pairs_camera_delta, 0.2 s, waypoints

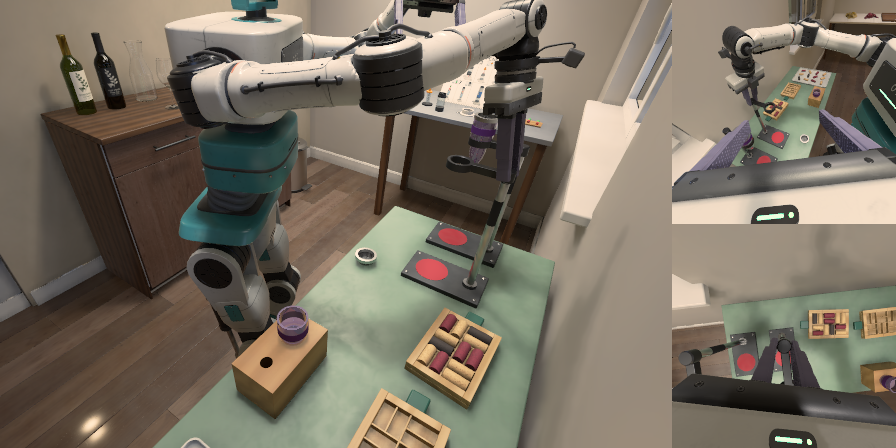R 333 -100 694, 12 90 41, -74 36 -57, 25. L 212 -420 811, -8 93 -37, -100 -10 -2, 128. Base. Camera 1390, 5 -82 -57

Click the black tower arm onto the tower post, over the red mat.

R: position x=+0 y=+3 z=+2 grip=+11 | L: position x=+0 y=+0 z=+0 | base forward=-1 left=+0 turn_left=+0.0
